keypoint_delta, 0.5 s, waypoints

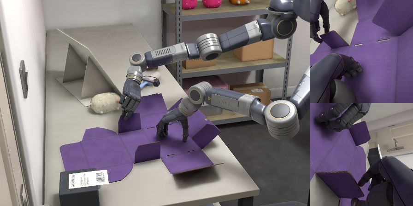R -137 722 1478, -48 81 -32, 32 -18 -93, 13, tips 15 27 124, 15 67 125, 7 43 74, -10 40 66, -21 39 59. L 54 775 1403, 0 100 0, 82 0 -58, 71, tips 15 -7 125, 21 -93 125, 4 -92 125, -12 -95 121, -28 -95 107. Base. Camera 792, -1 41 91, 100 3 0

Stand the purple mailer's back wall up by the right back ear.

R499503499499501501498501501t500500500i500500500m500500500r500500499l500500500 L502508498505501496495500503t500506500i500500500m500499500r500500500l500500500 B500500500
